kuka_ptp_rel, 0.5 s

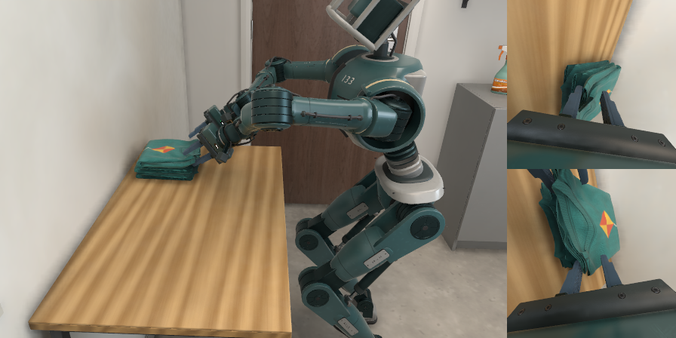R joints 81 36 -95 109 26 -61 -4, 575 -73 833, 79 21 -57, 58 0 81, 34. L joints 104 26 -122 110 -152 57 21, 566 58 833, 80 -17 -57, 58 1 82, 34. Torso joints 259. Base. Camera 338 1172 1373, 3 -89 -46, -100 -4 1

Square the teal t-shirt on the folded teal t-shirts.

R: PTP_REL {A1 0.12, A2 1.88, A3 0.43, A4 7.36, A5 -0.49, A6 -5.29, A7 1.87}
L: PTP_REL {A1 1.87, A2 1.27, A3 0.05, A4 7.25, A5 0.07, A6 4.83, A7 2.30}
